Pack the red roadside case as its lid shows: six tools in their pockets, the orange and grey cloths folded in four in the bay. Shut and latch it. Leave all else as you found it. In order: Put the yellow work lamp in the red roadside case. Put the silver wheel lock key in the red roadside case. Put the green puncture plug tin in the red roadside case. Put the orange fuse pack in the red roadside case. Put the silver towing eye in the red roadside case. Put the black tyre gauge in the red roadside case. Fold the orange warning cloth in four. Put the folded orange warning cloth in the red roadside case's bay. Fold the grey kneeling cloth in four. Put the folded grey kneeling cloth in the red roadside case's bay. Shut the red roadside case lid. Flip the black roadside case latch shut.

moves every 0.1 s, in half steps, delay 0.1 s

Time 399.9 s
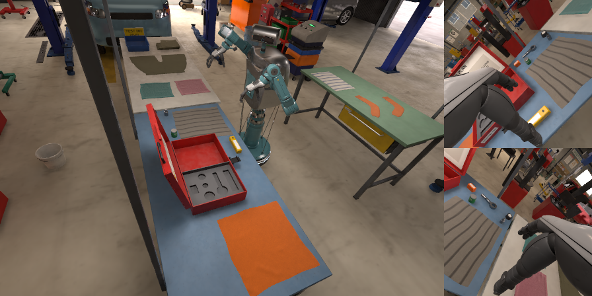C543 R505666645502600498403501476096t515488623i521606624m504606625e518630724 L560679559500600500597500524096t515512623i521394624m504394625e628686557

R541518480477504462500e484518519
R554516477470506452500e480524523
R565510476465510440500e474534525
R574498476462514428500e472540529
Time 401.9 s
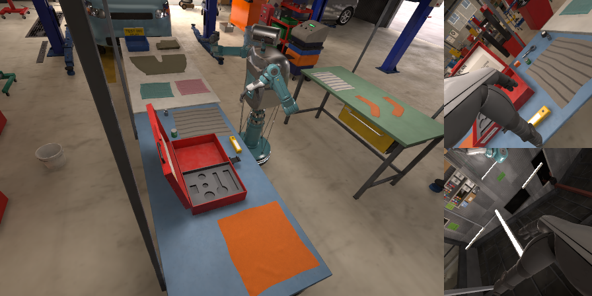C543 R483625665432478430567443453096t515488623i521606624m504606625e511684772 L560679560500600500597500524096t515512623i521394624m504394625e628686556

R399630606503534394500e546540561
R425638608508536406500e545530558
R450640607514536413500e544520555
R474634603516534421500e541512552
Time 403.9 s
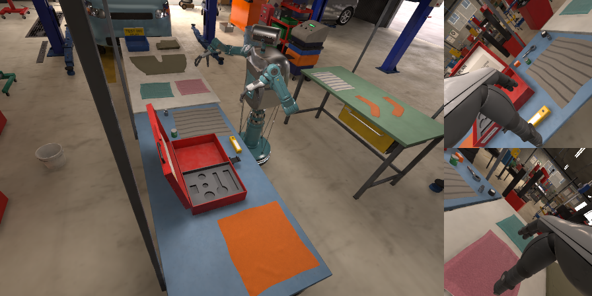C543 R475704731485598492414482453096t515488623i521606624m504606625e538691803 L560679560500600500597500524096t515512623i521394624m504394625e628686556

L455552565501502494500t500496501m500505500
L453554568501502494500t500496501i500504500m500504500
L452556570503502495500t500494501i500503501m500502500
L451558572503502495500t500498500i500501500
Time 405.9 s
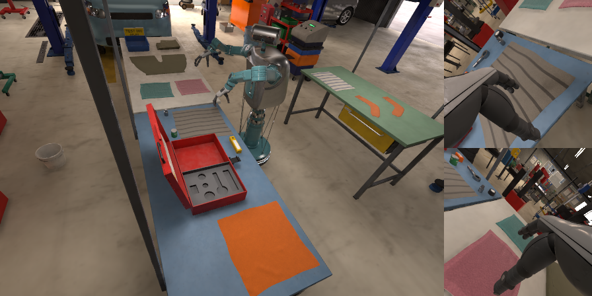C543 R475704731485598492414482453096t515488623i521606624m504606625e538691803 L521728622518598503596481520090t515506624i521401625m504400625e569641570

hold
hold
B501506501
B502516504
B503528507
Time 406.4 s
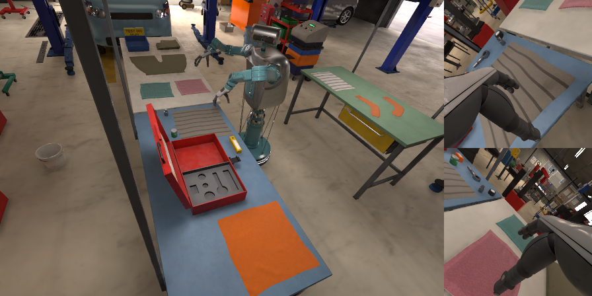C543 R475704731485598491414482453096t515488623i521606624m504606625e538691803 L521728622518598503596482520090t515506624i521401625m504400625e569641569

B504539509
B505549510
B506556512
B507560514
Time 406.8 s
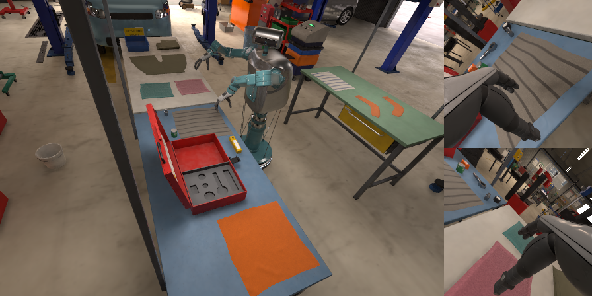C543 R476704712485598491415482450096t515488623i521606624m504606625e538691785 L525728603518598504596482522090t515506624i521401625m504400625e574641552

B507563515
L500500500501500498500 B507565514
B506564514
B506560514
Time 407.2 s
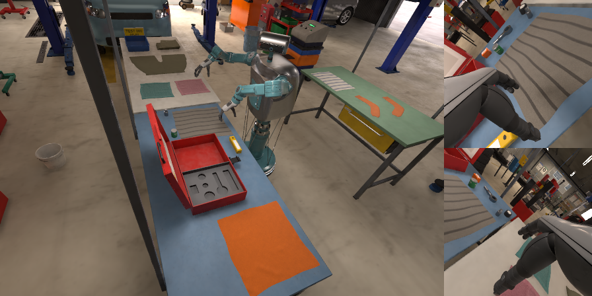C543 R479704678485598490417482447096t515488623i521606624m504606625e537691754 L533728572518598505595481526090t515506624i521401625m504400625e584641523

B506554512
B505546510
B504538509
B503528507
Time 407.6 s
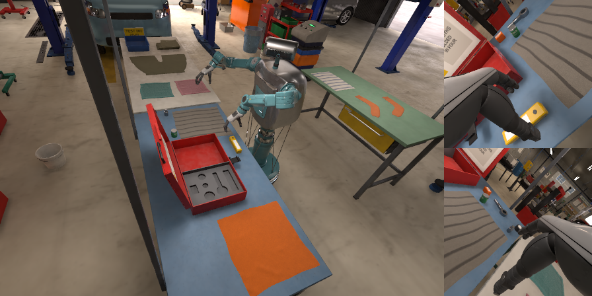C543 R483704649486598490419483444096t515488623i521606624m504606625e539691727 L541728545518598506594481530090t515506624i521401625m504400625e594641498

B502516504
hold
hold
hold
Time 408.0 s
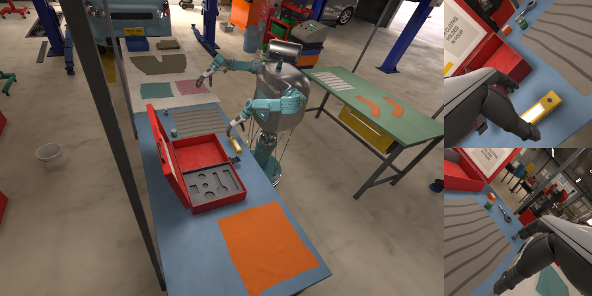C543 R485704638486598490420483442096t515488623i521606624m504606625e539691718 L544728535518598506593481531090t515506624i521401625m504400625e598641489

hold
hold
hold
hold
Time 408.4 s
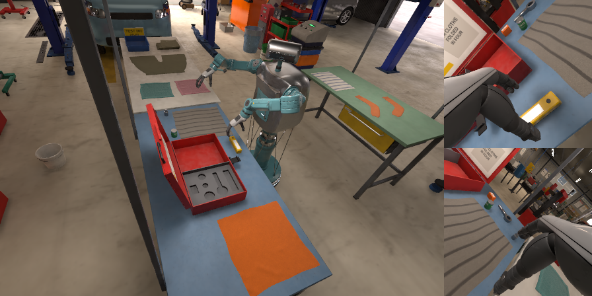C543 R485704639486598490420482443096t515488623i521606624m504606625e539691718 L544728536518598506593481531090t515506624i521401625m504400625e598640490

hold
L505530494t500498500i500501500m500501500
L508558488t500495500i500505500m500505500
L509570487500498500500t500495500
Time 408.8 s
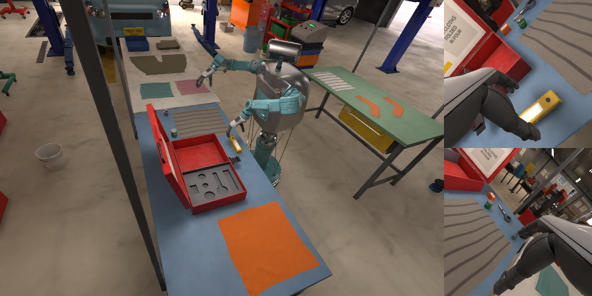C543 R485704639486598490420482443096t515488623i521606624m504606625e539691718 L544732535518598506593481531088t515505624i521402625m504401625e597642490

L508564488t500495500i500505500m500505500
L507558495t500495500i500505500m500505500
L504550497t500495500i500505500m500505500
L501542498t500495500i500505500m500505500
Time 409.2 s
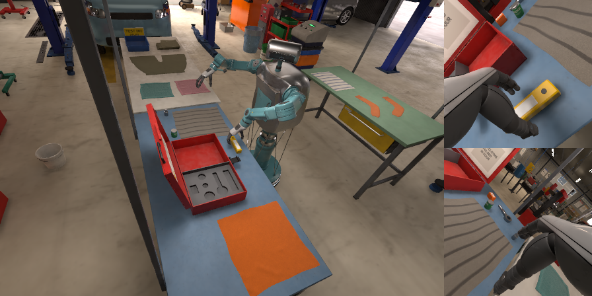C543 R485704639486598490420482443096t515488623i521606624m504606625e539691718 L546745533518598506593481532075t516498624i521409625m504407625e594650488

L500534500t500495500i500505500m500505500
L500520500t500495500i500505500m500505500
L500508500t500495500i500505500m500505500
Lt500496500i500505500m500505500
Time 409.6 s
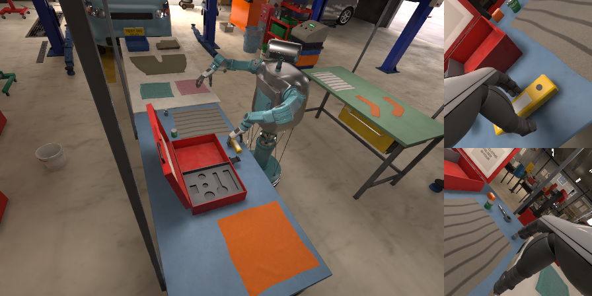C543 R485704639486598490420482443096t515488623i521606624m504606625e539691718 L546750533518598506593481532063t516492624i521415625m504413625e592655488

Lt500496500i500505500m500505500
Lt500496500i500505500m500505500
Lt500496500i500505500m500505500
Lt500496500i500505500m500505500
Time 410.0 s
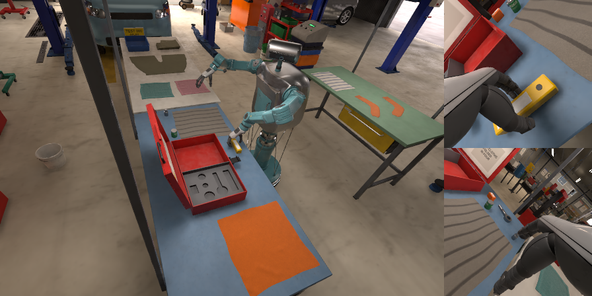C543 R485704639486598490420482443096t515488623i521606624m504606625e539691718 L546751533518598506593481532053t516488624i521421625m504419625e592655488

Lt500496500i500505500m500505500
Lt500496500i500505500m500505500
Lt500496500i500505500m500505500
Lt500496500i500505500m500505500
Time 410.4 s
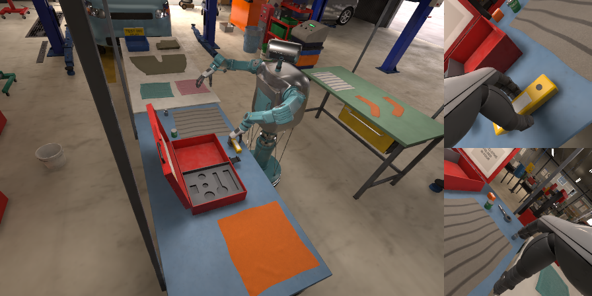C543 R485704639486598490420482443096t515488623i521606624m504606625e539691718 L546751533518598506593481532042t516483624i521426625m504425625e592655488

Lt500496500i501500500m500505500
Lt500496500i500499500m500505500
Lt500496500i500498500m500505500
Lt500495499i500505499m500501499
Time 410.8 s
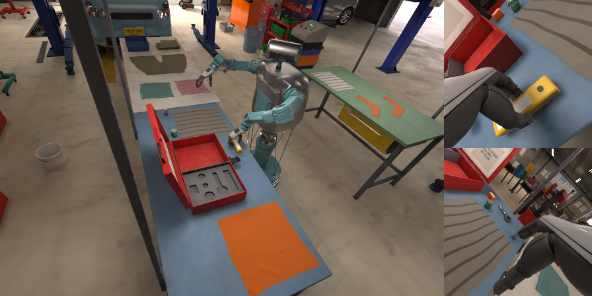C543 R485704639486598490420482443096t515488623i521606624m504606625e539691718 L546751533518598506593481532036t516480625i521428626m504430626e592655488

Lt501484496i500512497m500504498
L498498499t502474493i499518496m500508497
L498494499t502473492i499518495m500510497
Lt502473492i499519495m500511497
